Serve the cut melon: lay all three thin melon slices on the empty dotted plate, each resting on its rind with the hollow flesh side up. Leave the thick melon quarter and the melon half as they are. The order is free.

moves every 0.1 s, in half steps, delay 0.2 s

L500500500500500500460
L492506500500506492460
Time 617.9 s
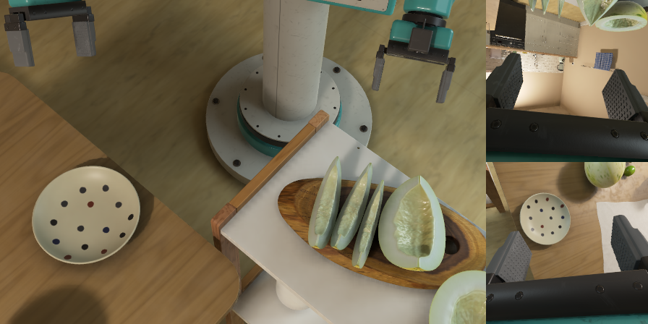C560 R429689406507570429434450444094 L563721409479557420596496471094

L477516500501514482460
L471520498501518475462
L473518499500520473500
L475516499500520473500
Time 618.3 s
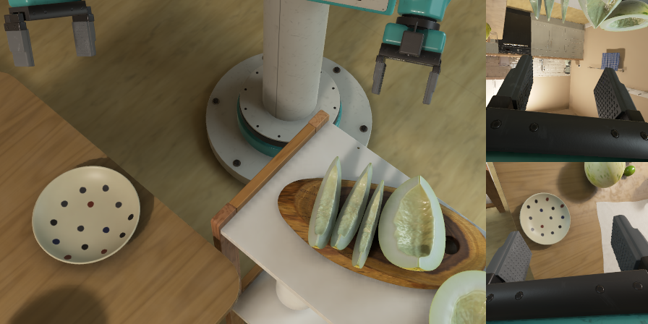C560 R429689406507570429434450444094 L559724409479560423592485463063

L477516500501520473500
L478516498502520471500
L478516498500522471500
L480516498500522473500
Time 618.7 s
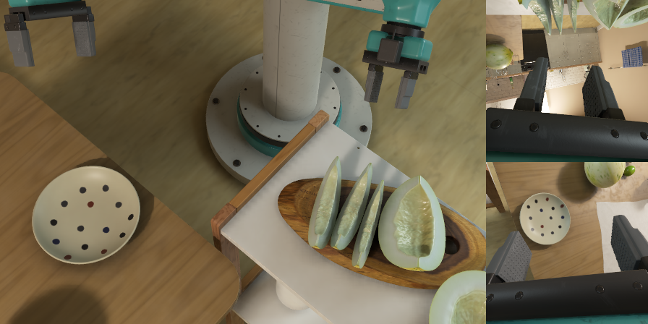C560 R429689406507570429434450444094 L554728409480564426580467450043

L482514499501522475500
L481514501501522475500
L480514498500522473500
L480514498501522473500
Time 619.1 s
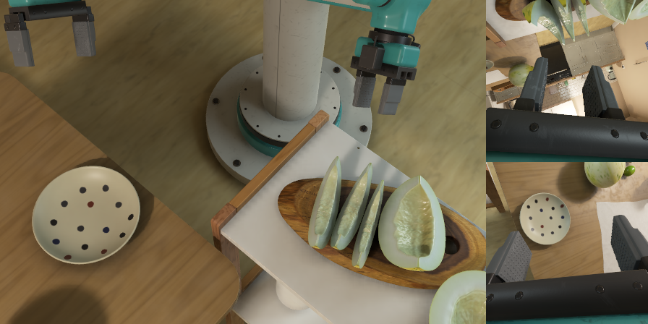C560 R429689406507570429434450444094 L550731408481568429562452437043

L481514501501524475500
L482514499501524475500
L482516499503524476500
L482516499502524478500
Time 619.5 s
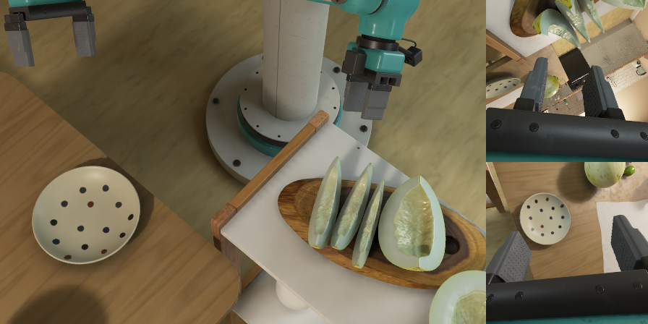C560 R429689406507570429434450444094 L545735408483573434535442427043

L479516500502524478500
L477518500502526478500
L480518498502526478500
L480520498502526478500
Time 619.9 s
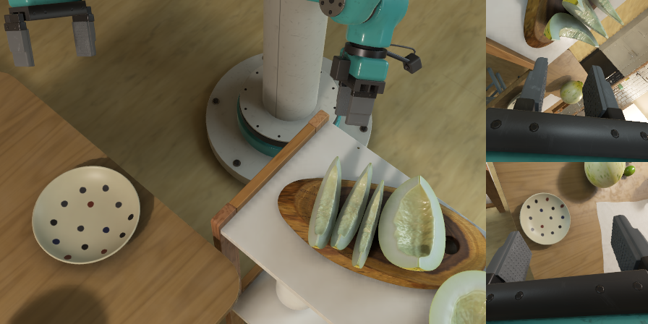C560 R429689406507570429434450444094 L540738408484577438510439421043

L475524499502528478500
L473526500504528480500
L473526499503526482500
L482520499501518488500
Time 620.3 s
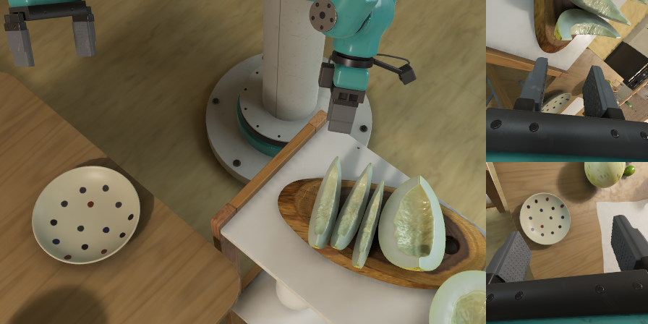C560 R429689406507570429434450444094 L535744408484581443484441421043

L492510500
hold
L500500500502500501500
hold
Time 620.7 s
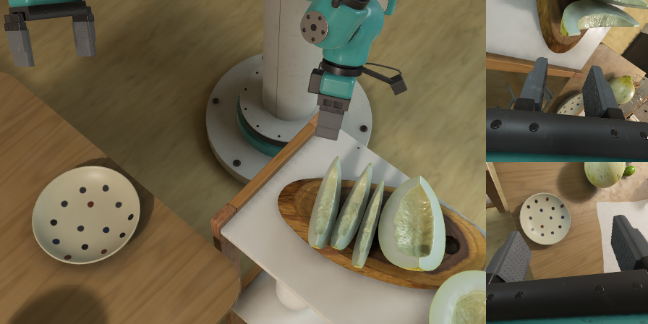C560 R429689406507570429434450444094 L533746408484582444478442422043

L500500500500500500500
hold
hold
L509510490
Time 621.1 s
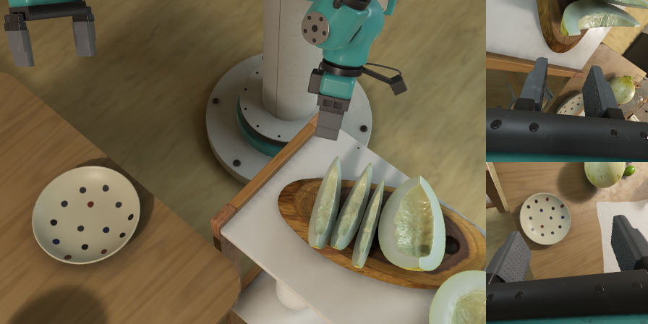C560 R429689406507570429434450444094 L533746408484582445477443421043

L520528473
L522544461
L517552457501500498495
L509548463
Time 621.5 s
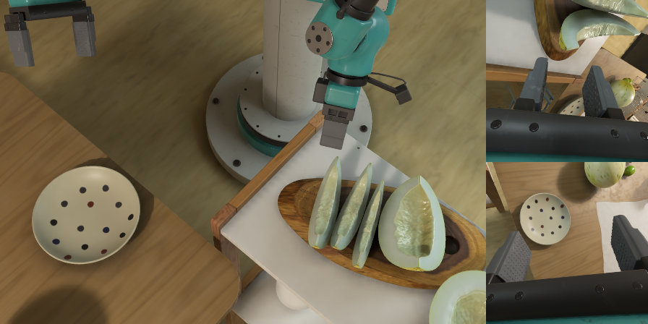C560 R429689406507570429434450444094 L537753402484582445477443421043

L502538471498500499495
L497528480498500499495
L496520486
L496510493500500500495
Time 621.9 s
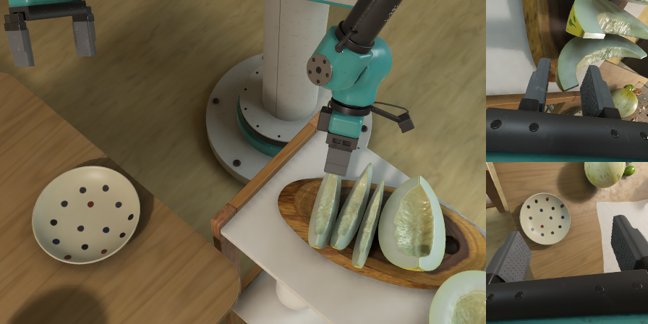C560 R429689406507570429434450444094 L537761396484582445477443421033

L499506498
L501502498500500500495
hold
L500498500500500500495
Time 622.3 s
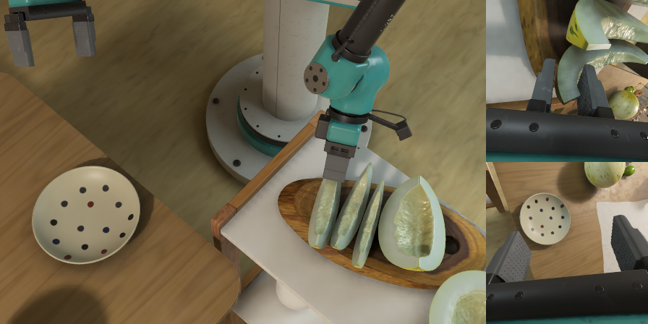C560 R429689406507570429434450444094 L537762395484582445477443421025

hold
L498500499500500500495
L498500499499500502504
L500500500
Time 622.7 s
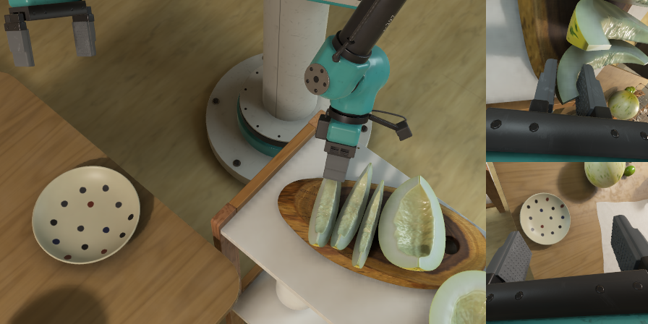C560 R429689406507570429434450444094 L537762395484582445477443421024

hold
hold
L500496500
L500480500
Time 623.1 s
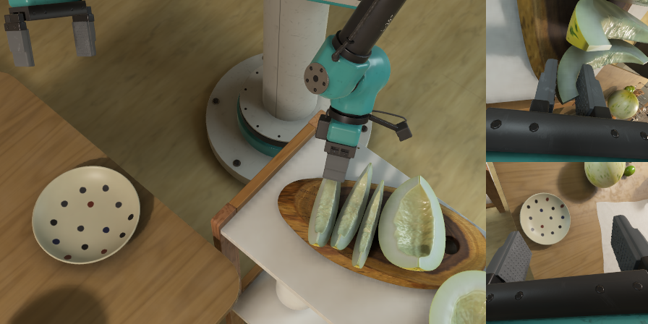C560 R429689406507570429434450444094 L537762395484582445477443421024

L500460500
L500438500498500499500
L500420500
L500418500
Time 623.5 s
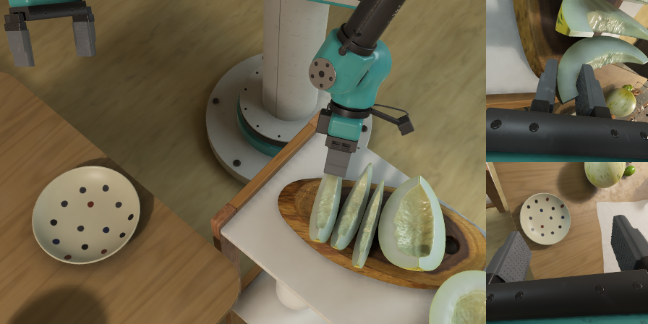C560 R429689406507570429434450444094 L537752395485582445477443421024

L500430500
L501460498
hold
hold
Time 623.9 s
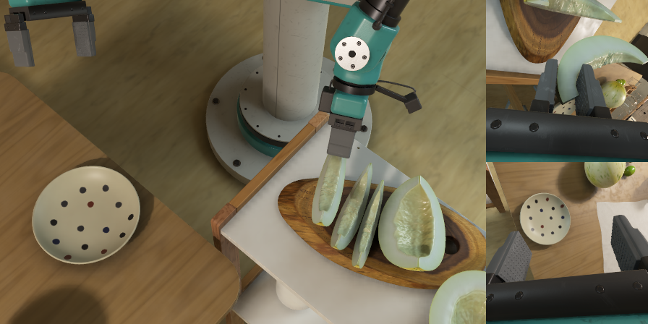C560 R429689406507570429434450444094 L537740395484582445477443421024

L500498500
L494496498
L468492495497510503500
L438490490494520507500
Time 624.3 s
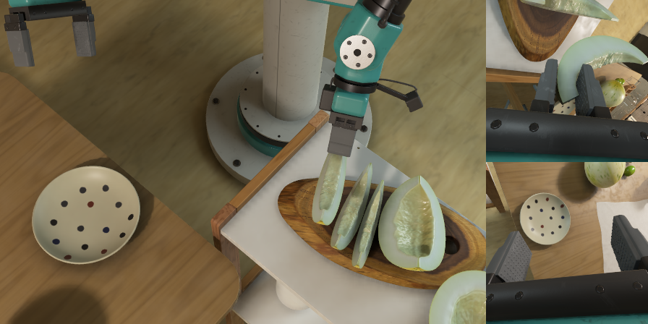C560 R429689406507570429434450444094 L536740395484582445477443421024

L418488487491528510500
L411486484490534512500
L410488486493536510500
L412492487495534509500
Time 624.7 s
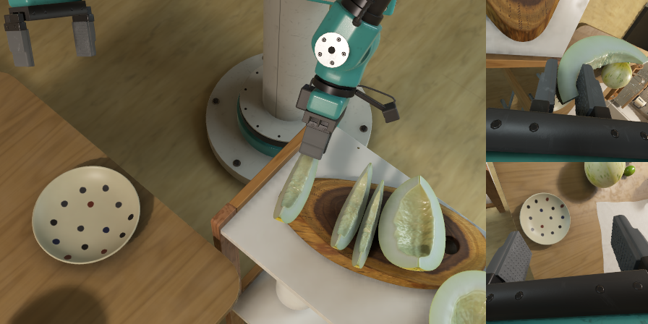C560 R429689406507570429434450444094 L520738392468577446466437431023

L418494489495536509500
L418496489495536509500
L420496487498536508500
L420498487498538508500
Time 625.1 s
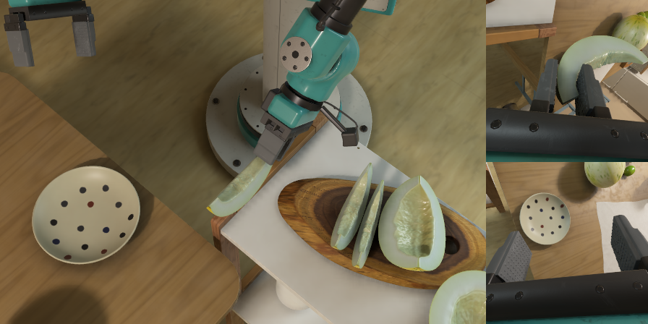C560 R429689406507570429434450444094 L501737390449573455453432443023

L424500488496538505500
L424500490497536503500
L424502490498536501500
L426504491498536499500
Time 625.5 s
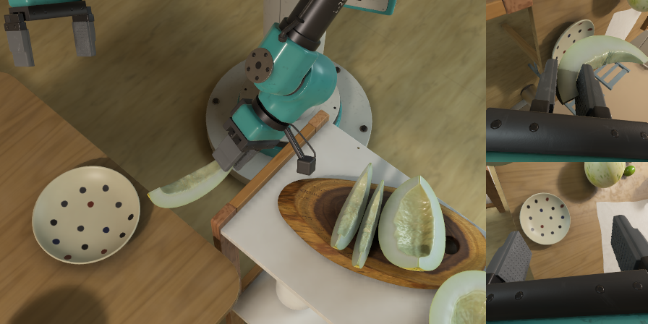C560 R429689406507570429434450444094 L482738388435571473440430462023

L424504490496536499500
L424504490495536496500
L420506489495536496500
L417508491493534494500
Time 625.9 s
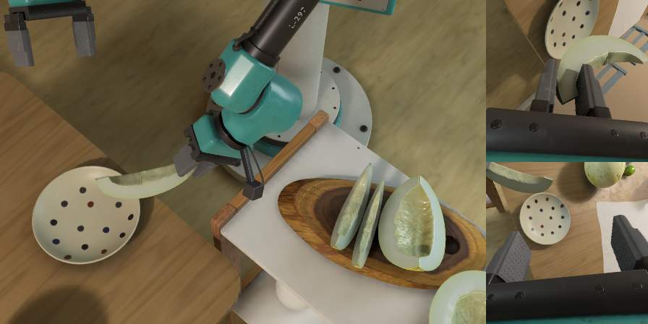C560 R429689406507570429434450444094 L465739386431572491430431482023

L414514488492534491500
L412522487491534489500
L418546489493530488500
L430568490495524488500
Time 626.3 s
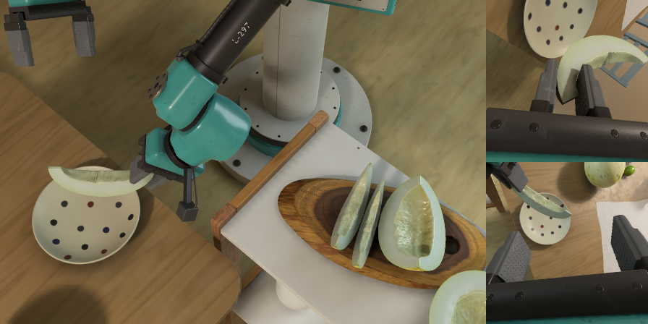C560 R429689406507570429434450444094 L446744383437577504423437506023

L457582492496514491500
L480584496500508494500
L496570499
L500552500500500500500
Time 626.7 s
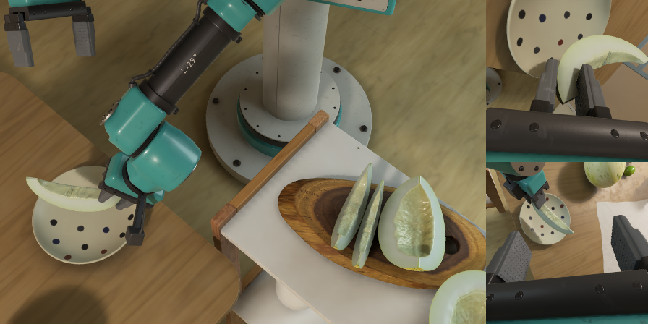C560 R429689406507570429434450444094 L438760382443582510420442514023

L500538500
L500530500
L500518500
hold
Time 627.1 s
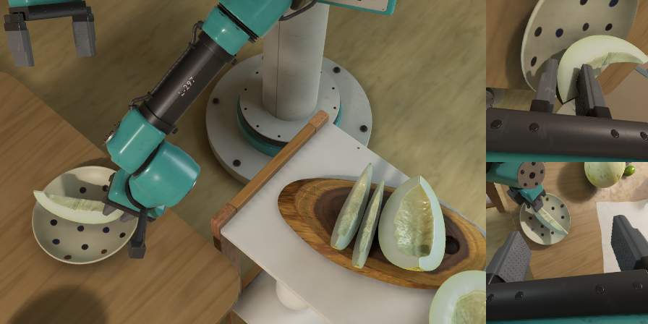C560 R429689406507570429434450444094 L438770382443582510419443514023

hold
hold
L500504500
L500508500
L500510500
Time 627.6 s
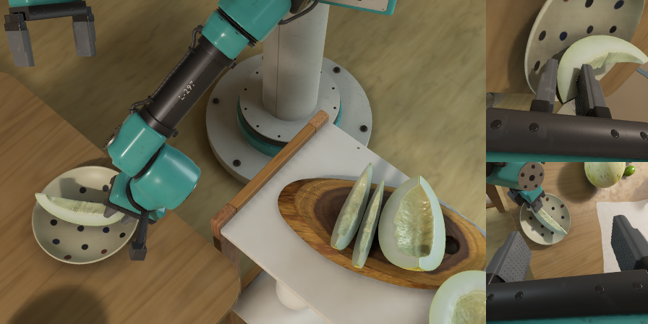C560 R429689406507570429434450444094 L438770382443582509419443515023

L500510500
L500512500
L500512500
L500512500
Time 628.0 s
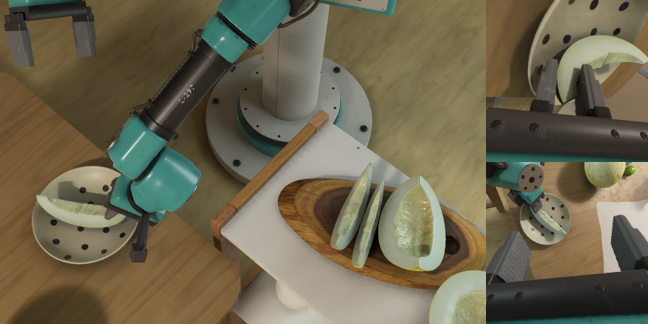C560 R429689406507570429434450444094 L438773382443582510419443515023

L500498500
L499496502501500498504
hold
L500500500
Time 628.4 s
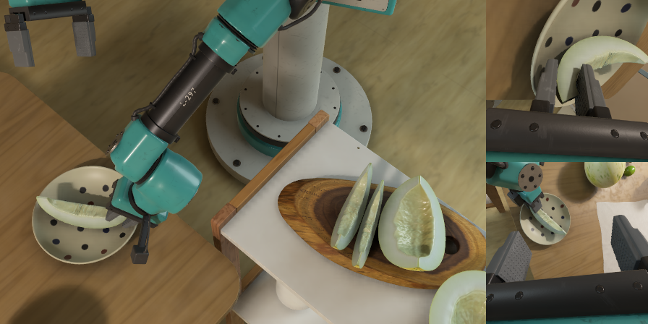C560 R429689407507570429434450444094 L438773382444582510419443514023

hold
hold
L500500500500500500510
L500500500500500500507
hold
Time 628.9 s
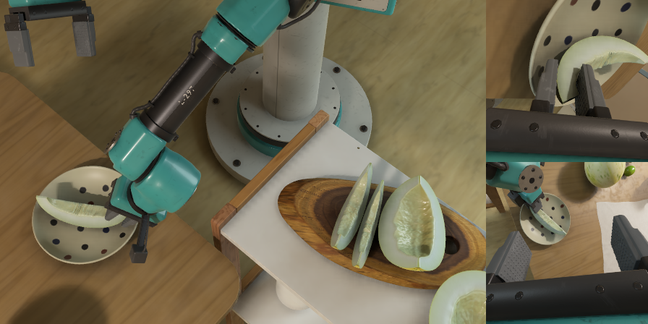C560 R429689406507570429434450444094 L438773382444582510419443514030

hold
hold
hold
L515480498
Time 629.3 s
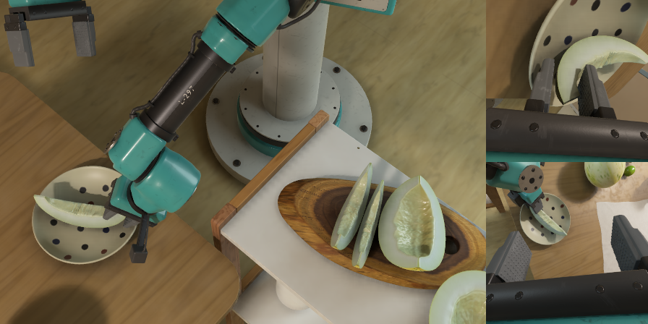C560 R429689406507570429434450444094 L438773382444582510419443514030

L531458494502500501513
L544436492501496504500
L554430495502492509500
L569430499503486511500
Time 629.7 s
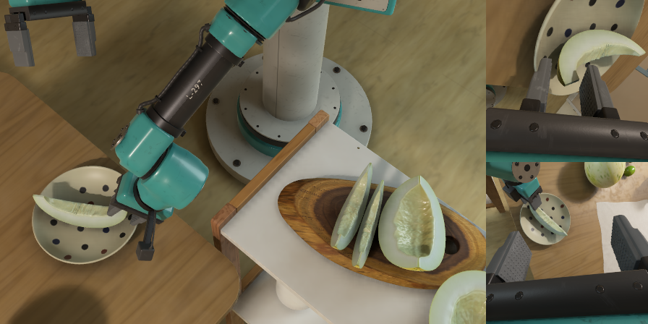C560 R429689407507570429434450444094 L446763381441581509420441512043

L580442504504480514500
L590454512504474514500
L592470519507472512500
L592478520507468510500
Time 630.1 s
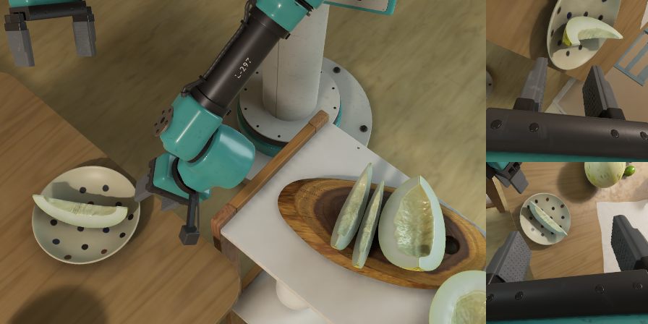C560 R429689406507570429434451444094 L461752382434575501425434500043

L588484519506468508500
L586484519505466506500
L584486518503466503500
L584486518502466501500
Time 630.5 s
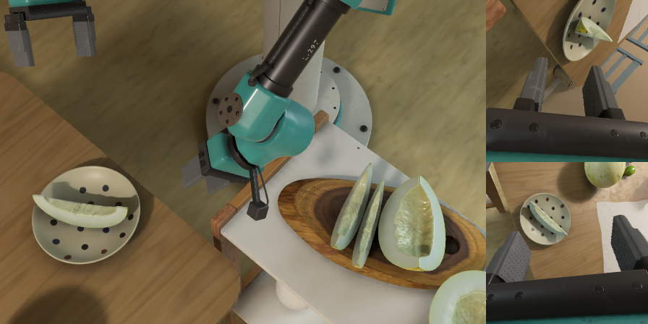C560 R429689406507570429434451444094 L481747386430571487432429479043

L580488517502466499500
L580488517502466494500
L580490517502466492500
L580490517502468492500
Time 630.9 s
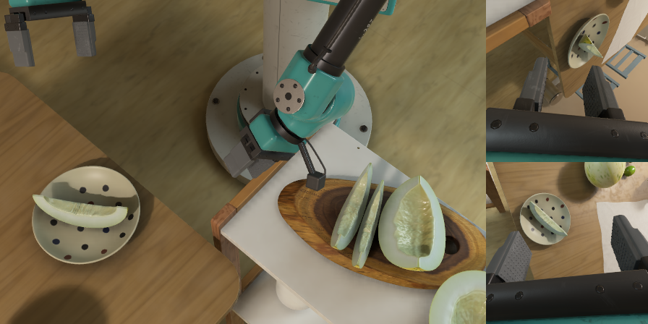C560 R429689407507570429434450444094 L501744391439572468440431459043

L582492518505468491500
L582494520507468490500
L584498520507468490500
L588502521508468488500
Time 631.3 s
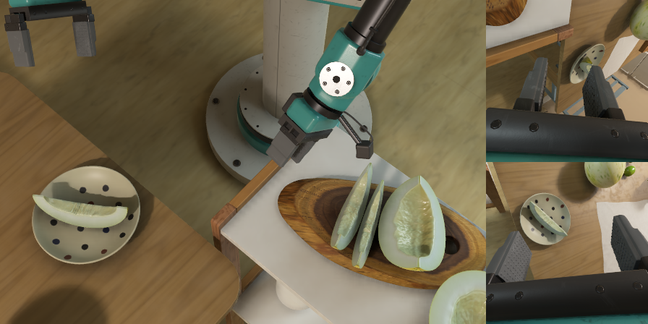C560 R429689407507570429434451444094 L517742394451577458447436445043

L588506521510468486500
L588512521512470487500
L585514523512474489500
L570512518510480493500
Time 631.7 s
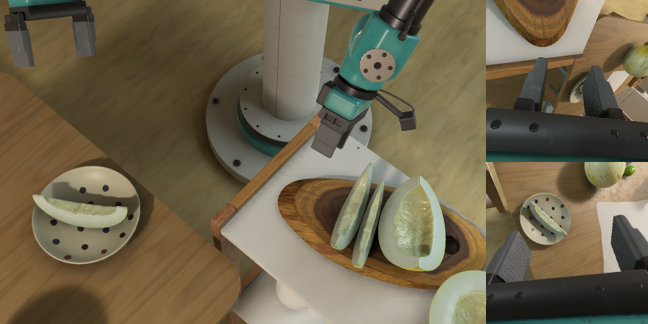C560 R429689406507570429434450444094 L539743399472584454458446427043

L552510515508484494500
L527506508
hold
hold
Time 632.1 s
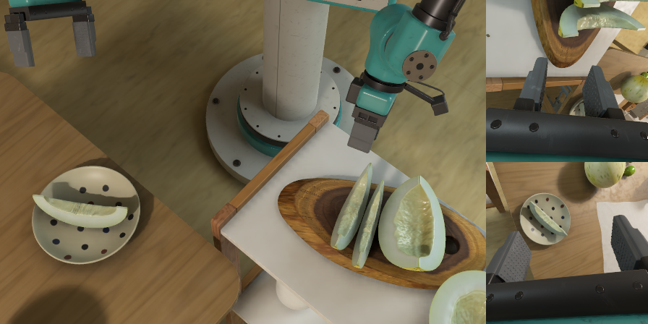C560 R429689406507570429434450444094 L548745402479587456463451421043

hold
hold
L509518484502500499500
L518538468
L515550463502500499500
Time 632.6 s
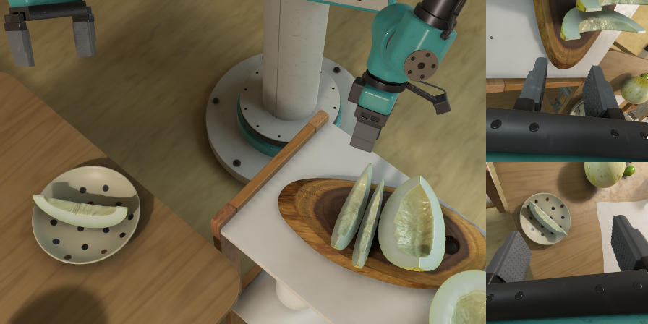C560 R429689407507570429434450444094 L549746401479588456463452421043

L506552464502500499495
L500546471
L495532482500500500495
L493522490
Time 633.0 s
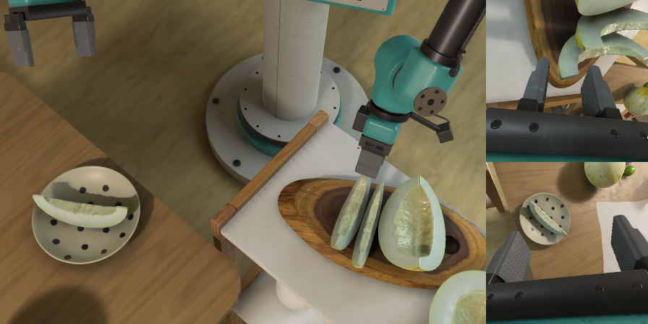C560 R429689406507570429434450444094 L551758393480588458462453420034

L496514491500500500495
L497508495
L499504498500500500495
hold
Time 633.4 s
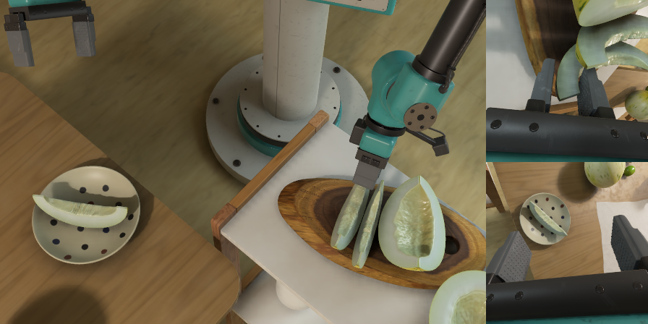C560 R429689406507570429434450444094 L550761392480588458462453420025

L500500500500500500495
hold
L500502500500500500495
L500502500500500500504
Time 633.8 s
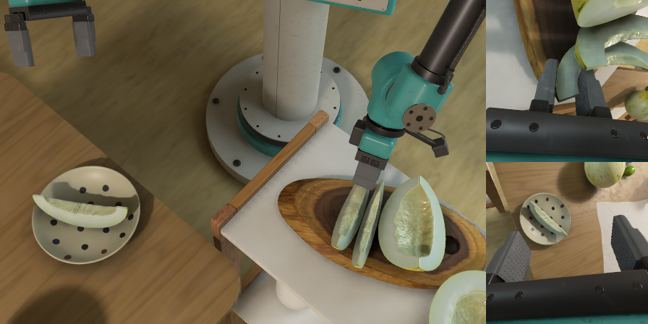C560 R429689406507570429434450444094 L550761391480588458462453420024

hold
hold
L499484502
L499462502
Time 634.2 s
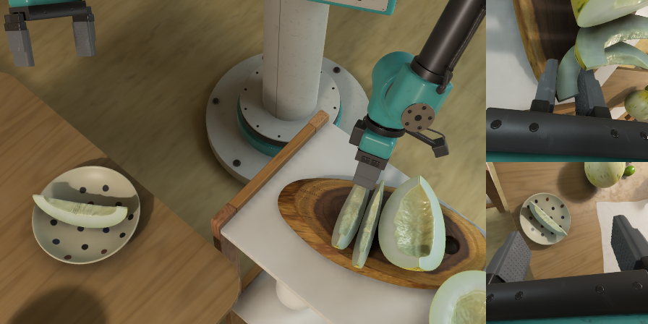C560 R429689406507570429434450444094 L550761391480588458462453420023

L500436500
L500420500
L502418501
L502430499
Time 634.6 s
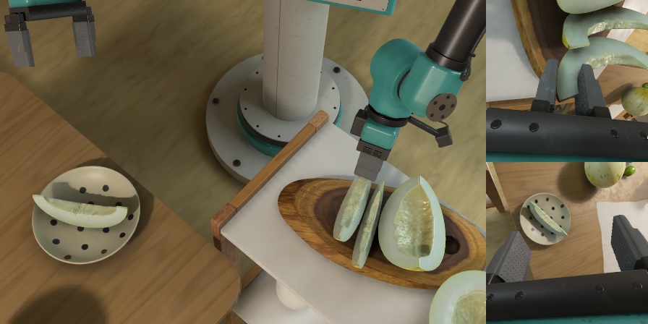C560 R429689406507570429434450444094 L550746392480589458462454420023

L501458498498500499504
hold
hold
hold
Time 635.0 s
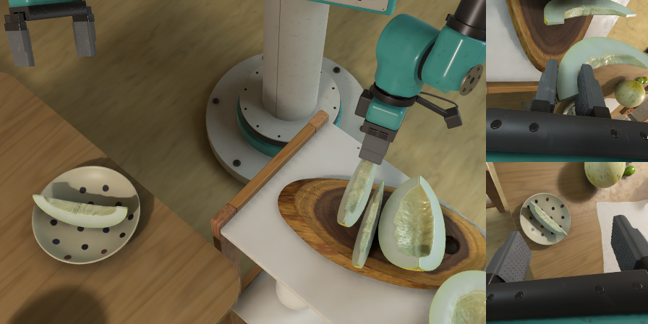C560 R429689406507570429434451444094 L550739392480588458462453420023

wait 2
L471494494493508504500
L439488487488516507500
L420486483483520508500
L412486481480524511500
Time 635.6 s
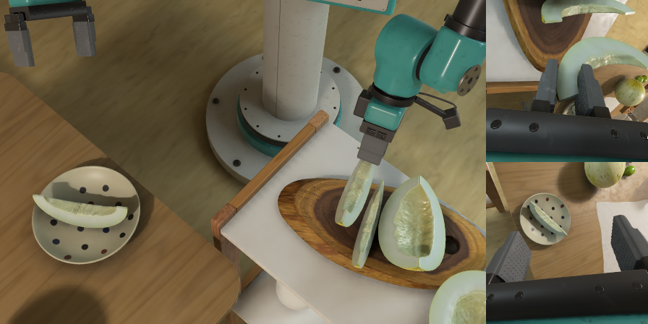C560 R429689406507570429434450444094 L543738390476586455458449425023

L410488480479526515500
L416490482481526515500
L438494490486518511500
L462496493491512508500
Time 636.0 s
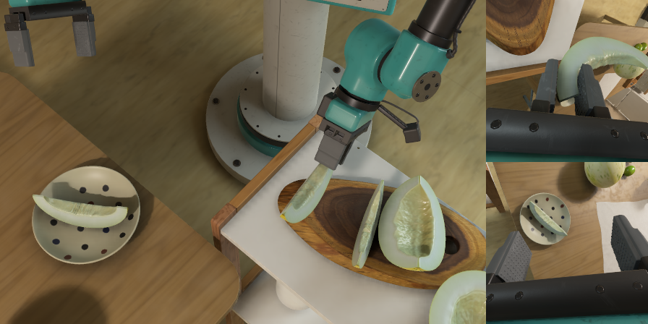C560 R429689406507570429434450444094 L524736386459576450451435442023

L475496493494508507500
L477496493496508505500
L474496495496510505500
L474498495496510505500
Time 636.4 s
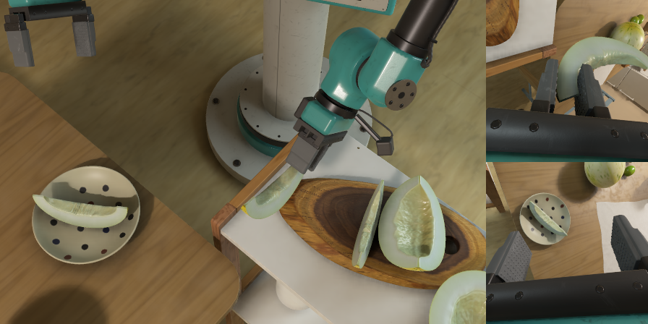C560 R429689406507570429434450444094 L518735385452572449450430448023

L465496492496514507500
L443496490495522511500
L427498487494528513500
L422500488494532513500
